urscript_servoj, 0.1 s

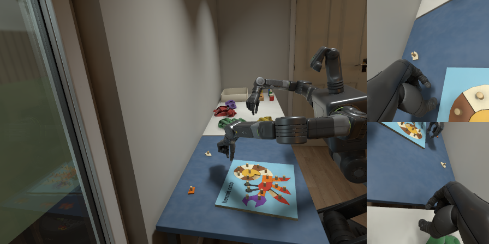R joints 117 89 -96 98 122 -78 -54, 420 -421 154, 0 0 -100, 46 89 0, 12, tips 15 28 124, 15 66 126, 6 43 74, -10 40 66, -22 40 59. L joints 114 41 -114 94 109 -39 -13, 558 114 70, -1 0 -100, -53 85 0, 12, tips 15 -27 124, 15 -66 126, 6 -44 74, -10 -40 66, -21 -39 60. Torso joints 175. Base. Camera 441 1207 639, 29 -91 -30, -96 -27 -11
servoj([2.0386, 1.5474, -1.6694, 1.7111, 2.1218, -1.3631, -0.9350]) # right
rq_move(224) # right
set_thumb([0.015, 0.028, 0.124]) # right
set_index([0.015, 0.066, 0.126]) # right
set_middle([0.006, 0.043, 0.074]) # right
set_ring([-0.010, 0.040, 0.066]) # right
set_little([-0.022, 0.040, 0.059]) # right
servoj([1.9900, 0.7160, -1.9839, 1.6477, 1.8973, -0.6786, -0.2311]) # left
rq_move(223) # left
set_thumb([0.015, -0.027, 0.124]) # left
set_index([0.015, -0.066, 0.126]) # left
set_middle([0.006, -0.044, 0.074]) # left
set_ring([-0.010, -0.040, 0.066]) # left
set_little([-0.021, -0.039, 0.060]) # left
set_torso([0.175])
set_base([0.000, 0.000, 0.0000])

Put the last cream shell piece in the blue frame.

servoj([2.0402, 1.5485, -1.6679, 1.7120, 2.1226, -1.3650, -0.9340]) # right
set_thumb([0.015, 0.027, 0.124]) # right
set_index([0.015, 0.066, 0.125]) # right
set_little([-0.021, 0.040, 0.059]) # right
servoj([2.0028, 0.5222, -2.0372, 1.4941, 1.8287, -0.6083, 0.0137]) # left
set_thumb([0.015, -0.028, 0.124]) # left
set_index([0.015, -0.065, 0.126]) # left
set_base([0.000, 0.000, -0.0002])
